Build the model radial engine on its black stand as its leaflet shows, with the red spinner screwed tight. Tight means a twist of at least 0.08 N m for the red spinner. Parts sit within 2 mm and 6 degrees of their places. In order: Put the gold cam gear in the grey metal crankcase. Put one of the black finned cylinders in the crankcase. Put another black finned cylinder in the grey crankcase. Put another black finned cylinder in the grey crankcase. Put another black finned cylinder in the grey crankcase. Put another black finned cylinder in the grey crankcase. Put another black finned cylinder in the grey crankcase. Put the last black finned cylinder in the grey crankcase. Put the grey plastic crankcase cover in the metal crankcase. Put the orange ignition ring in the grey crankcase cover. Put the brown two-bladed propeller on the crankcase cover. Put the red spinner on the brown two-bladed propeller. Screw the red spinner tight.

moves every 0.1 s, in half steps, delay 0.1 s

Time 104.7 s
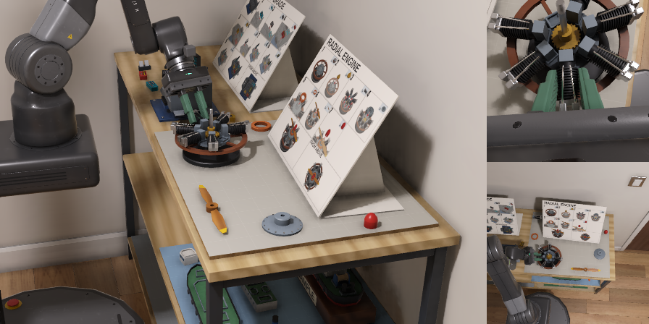C526 R476690689533577446414501449025e433558710

hold
hold
hold
hold
R498500499500498500513
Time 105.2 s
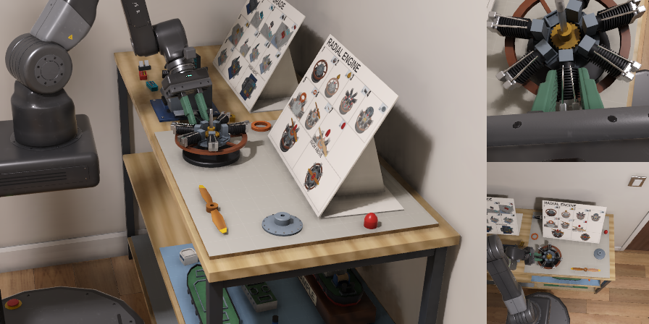C526 R476691689533578446414501449025e434558710

hold
hold
hold
R500488500
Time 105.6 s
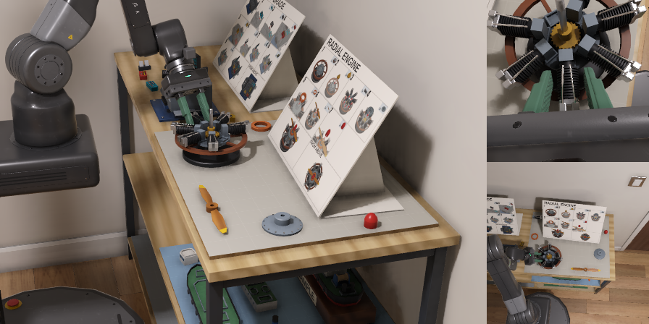C526 R476691689533578446415501448038e434558710

R502470501
R512458508502498501495
R529456519505496504500
R552468532506490506500
